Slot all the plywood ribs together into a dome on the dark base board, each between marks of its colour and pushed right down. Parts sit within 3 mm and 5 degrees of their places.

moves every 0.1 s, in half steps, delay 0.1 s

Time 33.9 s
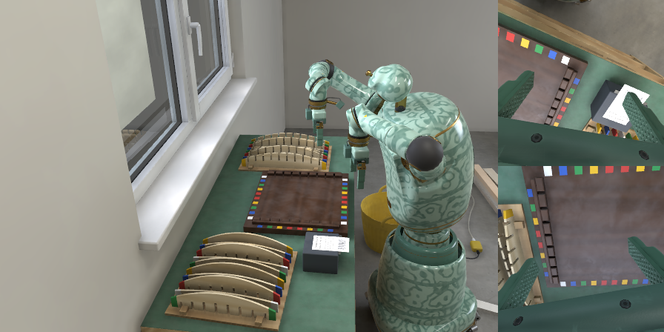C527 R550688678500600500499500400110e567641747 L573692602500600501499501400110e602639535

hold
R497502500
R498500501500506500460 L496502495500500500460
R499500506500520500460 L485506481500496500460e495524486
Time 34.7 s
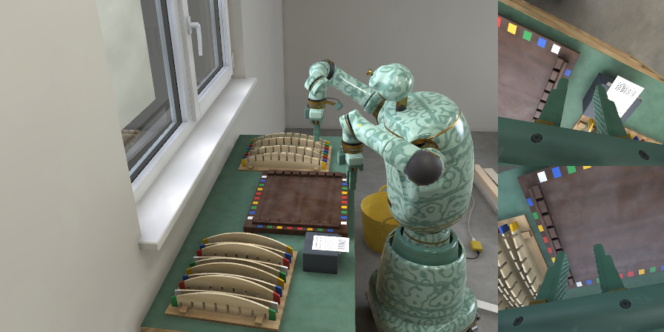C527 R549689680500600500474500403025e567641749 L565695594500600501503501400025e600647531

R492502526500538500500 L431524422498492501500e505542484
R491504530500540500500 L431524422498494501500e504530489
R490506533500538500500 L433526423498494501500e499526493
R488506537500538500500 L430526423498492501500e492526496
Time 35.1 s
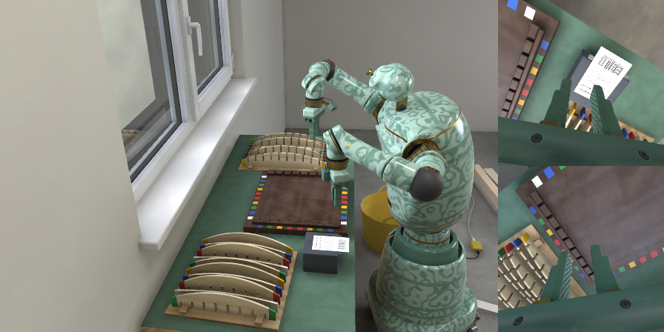C527 R547690685500600500451500413025e569642754 L552699579500600501508501400025e601657527

R488504537500538500500 L430524423498492501500e487520500
R487504535500538500500 L431524422497494502500e484516502
R485506537500538500500 L434522425497494502500e479510506
R487506538500540500500 L440520433498494501500e476506508
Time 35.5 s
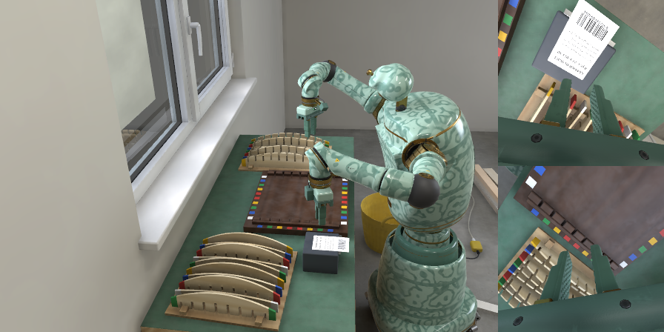C527 R544691694501600500426500433025e571645759 L535706561501600501513501401025e599662526

R488504537500540500500 L450516445498494501500
R488504537501538502500 L464512460497492502500
R487504538501538502500 L478506474
R487506538500538500500 L489502489
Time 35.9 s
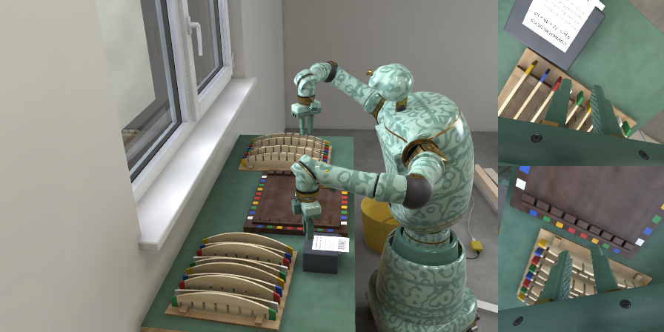C527 R541692702500600500409500457025e574647765 L525709550501600500519500402025e594663528

R488506537500538500500
R488504537500538500500
R488504537500538500500 L501498502500498500500
R487504538500540500500
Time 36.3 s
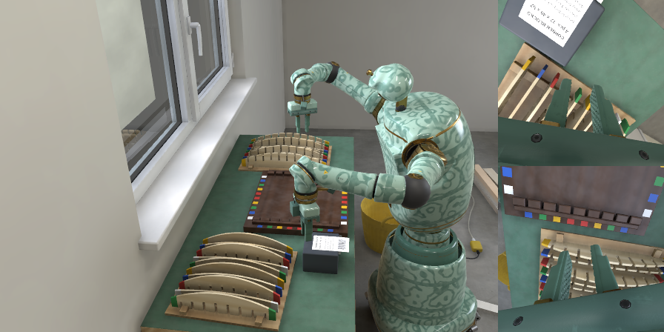C527 R538694710500600499401500485025e577649769 L524709550500600500519500402025e594663528

R485506537500540500500 L500498500500500500500
R487506535500538500500
R488504537501538502500
R488504537501538502500
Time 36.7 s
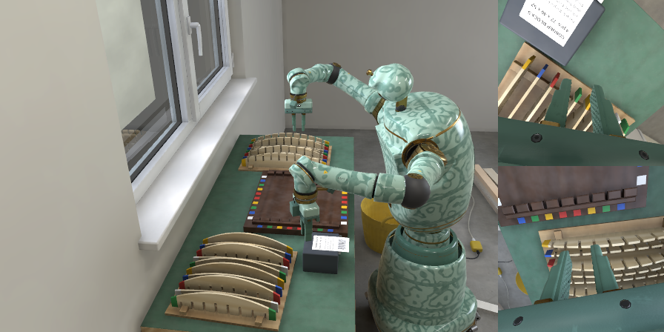C527 R535695718500600499401501514025e580652773 L524709550500600500519500402025e593663528

R488504537500538500500 L503498500
R488506537502538499500
R485506537502540499500
R485504537500540500500
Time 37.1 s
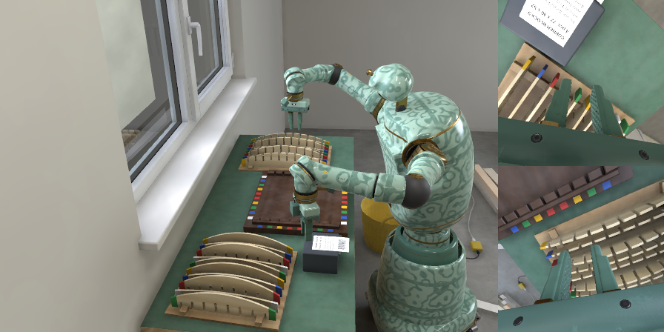C527 R532696726500600500409501542025e582654776 L524709550500600500519500402025e594663528

R488504537500538500500
R488506537501538502500
R488506537501538502500
R487504538500538500500
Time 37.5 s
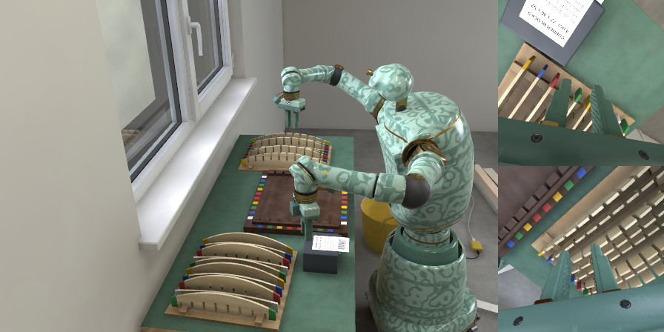C527 R530698734500600500425500566025e584656778 L524709550500600500519500402025e594663528

R487504538500538500500
R487504535500540500500
R489504534500540500500
R489504531500538500500
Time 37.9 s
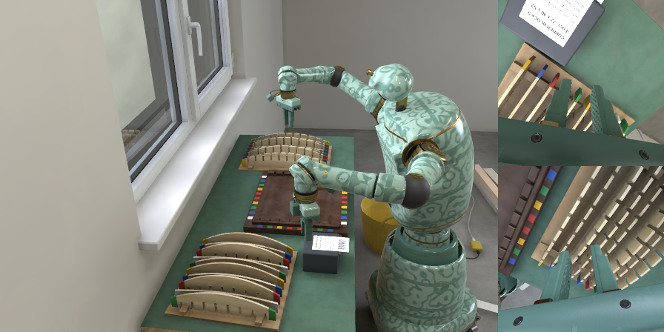C527 R527699742500600499447501585025e586658780 L524709550500600500519500402025e594663528

R491504530500538500500
R491504527501538502500
R491504525501538502500
R492502522500538500500
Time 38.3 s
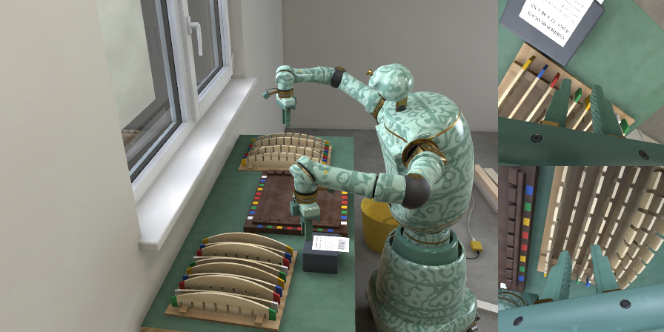C527 R524700748500600499473501596025e587659781 L524709550500600500519500402025e594663528

R495502519500538500500
R497502515500538500500
R497500512500538500500
R497500510500538500500
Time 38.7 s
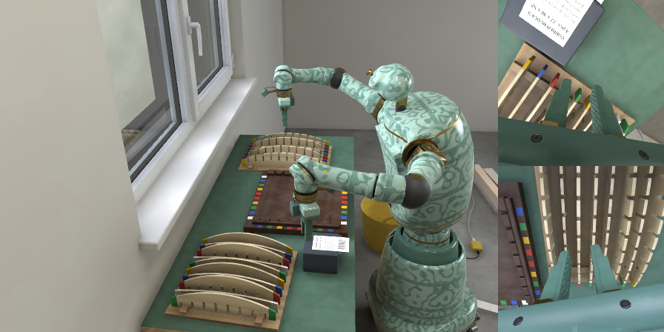C527 R523701752500600499502501600025e587660782 L524709550500600500519500402025e594663528

R498500507500534500500
hold
hold
hold
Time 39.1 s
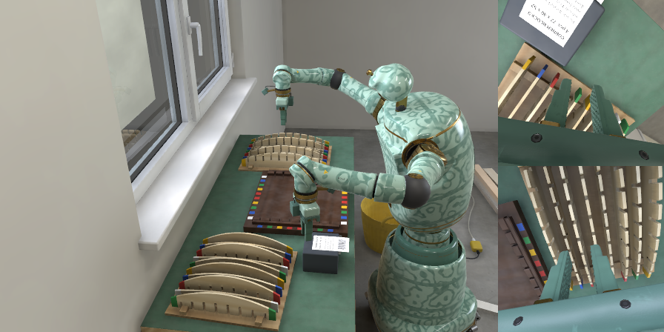C527 R522701753500600499521501598025e587661782 L524709550500600500519500402025e594663528

R502498499500500500500
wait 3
R502518499
R502540496
R502564493
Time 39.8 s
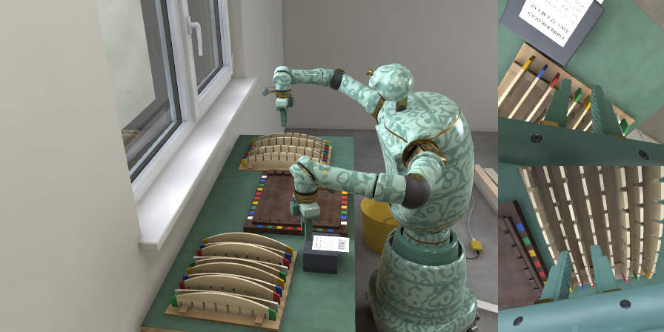C527 R523704753500600499521501598025e587662782 L525709550500600500519500402025e594663528

R502576493501502502500
R504584492
R503582490
R501574494
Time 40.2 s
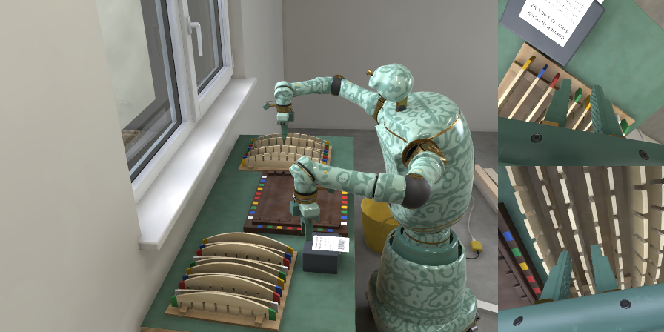C527 R523720751500600500522500598025e587669784 L524709550500600500519500402025e594663528

R500560497
R503544500
R503530500 L503498500
R502514499
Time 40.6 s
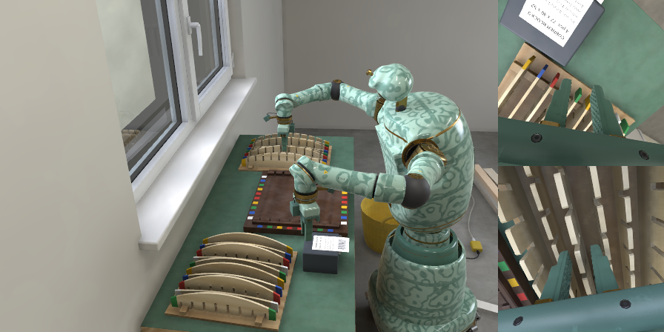C527 R523732751500600500521500598025e587675784 L524709550500600500519500402025e594663528

hold
R500498500
R501498502500500500475
hold
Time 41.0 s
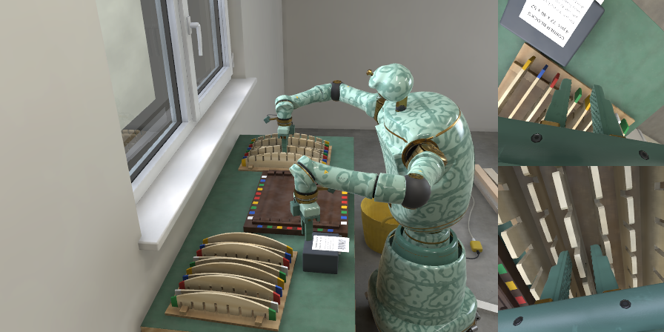C527 R523734750500600500521500598025e587676784 L525709550500600500519500402025e594663528

hold
hold
hold
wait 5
R503486500
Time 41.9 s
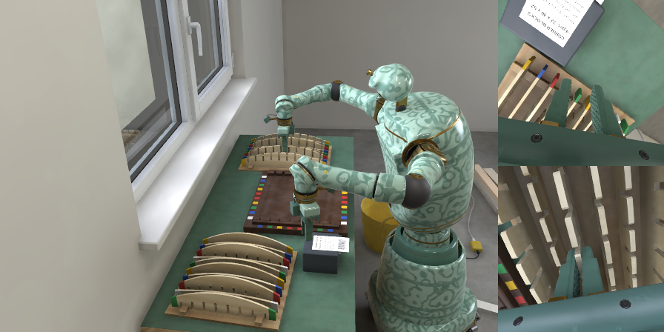C527 R523734751500600500521500598005e587676784 L525709550500600500519500402025e594663528

R503470500
R500454500
R502444499e496470495
R501434492
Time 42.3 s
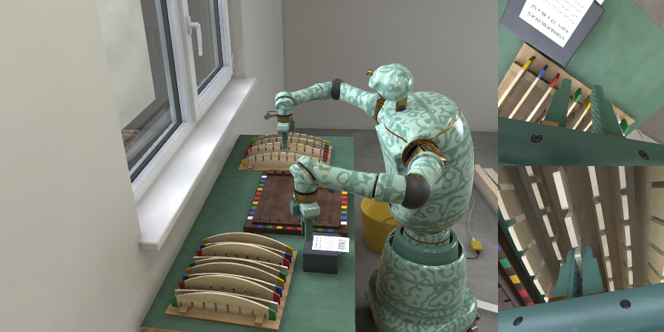C527 R523728751500600500522500598005e587674784 L525709550500600500519500402025e594663528

R502430480500498500500
R503440462500484500500
R504452446500468500500
R504466434502462499500
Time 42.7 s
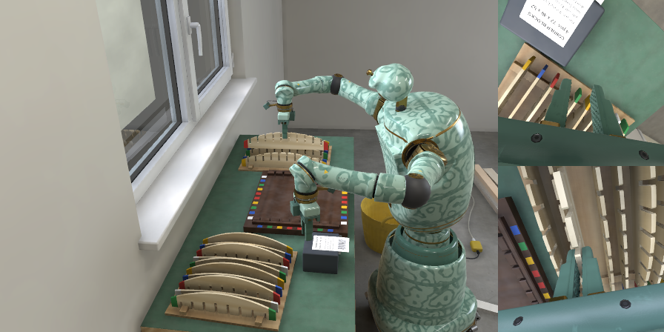C527 R523715746500600500517500599005e586667782 L525709550500600500519500402025e594663528

R505476428500462500500
R505486425500462500500
R505492422500460500500
R505496422500460500500
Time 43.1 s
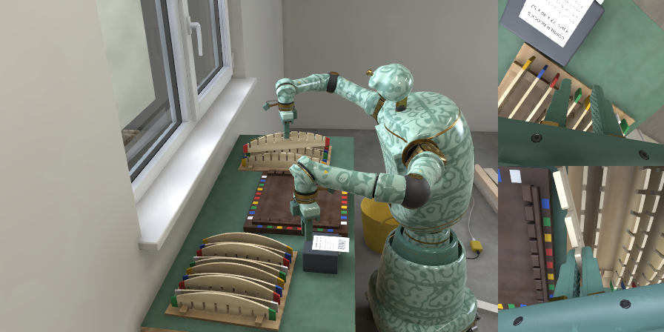C527 R524709731500600500489500599005e579663777 L525709550500600500519500402025e594663528

R504498424498462501500
R505500425497462500500
R505500422499462498500
R505498422500462500500
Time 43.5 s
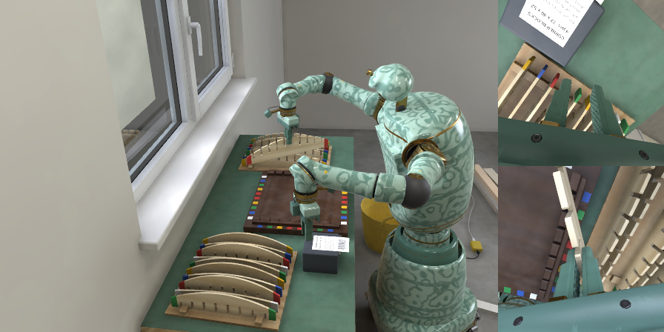C527 R524709715500600500460500592005e572661769 L525709550500600500519500402025e594663528

R505498422498462501500
R504498424498462501500
R505498425500462500500
R505498425500460500500
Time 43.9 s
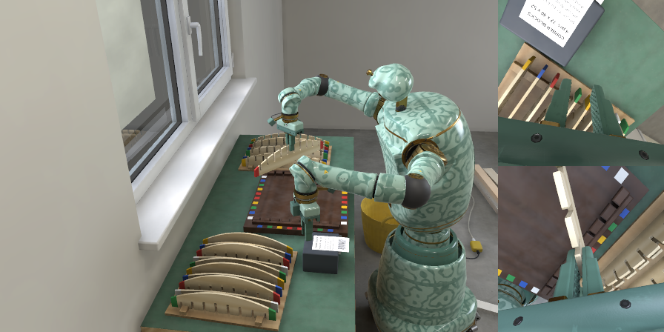C527 R525709698500600500436500577005e564660759 L525709550500600500519500402025e594663528

R504498424498460501500
R504500424498462501500
R505502425500462500500
R505508425500462500500
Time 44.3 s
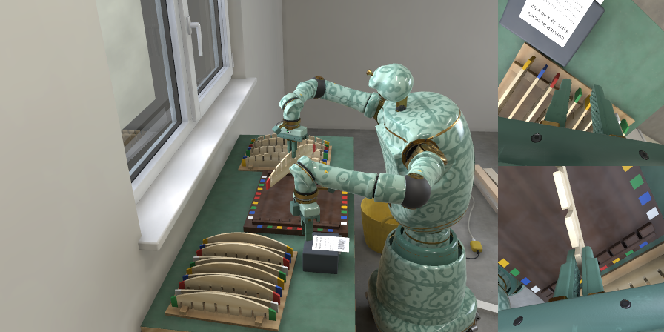C527 R526709682500600500416500555005e558658746 L525709550500600500519500402025e594663528

R505514425498462501500
R504522434498462501500
R503530445498464501500
R503536462498478501500
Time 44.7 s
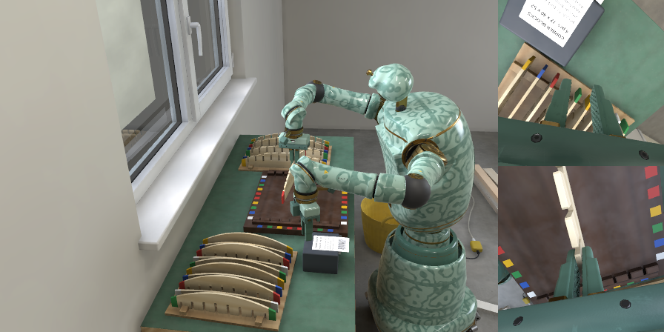C527 R526713666500600500404500529005e554659733 L525709550500600500519500402025e594663528

R503536478
R501528489
R502520496
R502510499
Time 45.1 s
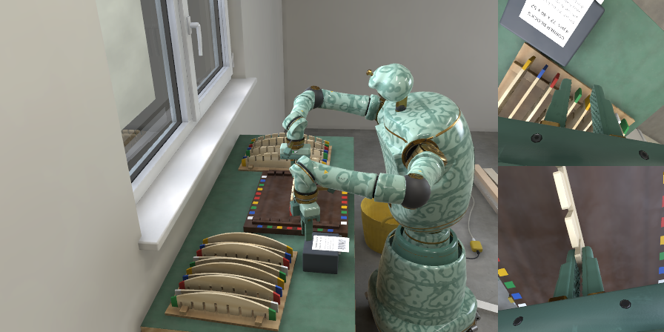C527 R526720660500600499402500519005e552663728 L525709550500600500519500402025e594663528

hold
hold
R501498502
R501500502
R498510501
